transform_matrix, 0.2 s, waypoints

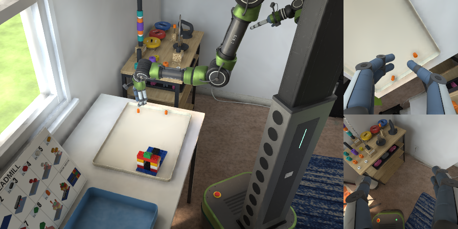R 512 -273 362, 72 1 -69, 1 -100 0, 126, tips 0 -75 146, 12 74 147, -12 74 147. L 419 531 122, -3 0 -100, 100 6 -3, 26, tips 0 22 145, 12 -21 147, -12 -21 147. Base. Camera -880 1024 1166, 69 -36 -63, -44 -90 4
right matrix: 0.689 0.012 0.725 0.512 0.010 -1.000 0.007 -0.273 0.725 0.002 -0.689 0.362; gripper: 0.126; thumb: 0.000 -0.075 0.146; index: 0.012 0.074 0.147; middle: -0.012 0.074 0.147
left matrix: -0.063 0.998 -0.031 0.419 0.998 0.063 0.003 0.531 0.005 -0.030 -1.000 0.122; gripper: 0.026; thumb: 0.000 0.022 0.145; index: 0.012 -0.021 0.147; middle: -0.012 -0.021 0.147
base: 0.000 0.000 0.000

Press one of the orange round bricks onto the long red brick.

right matrix: 0.689 0.012 0.724 0.512 0.009 -1.000 0.008 -0.273 0.724 0.001 -0.689 0.362
left matrix: 0.042 0.999 -0.023 0.467 0.999 -0.042 0.003 0.521 0.002 -0.023 -1.000 0.095; gripper: 0.027; thumb: 0.000 0.023 0.145; middle: -0.012 -0.022 0.147
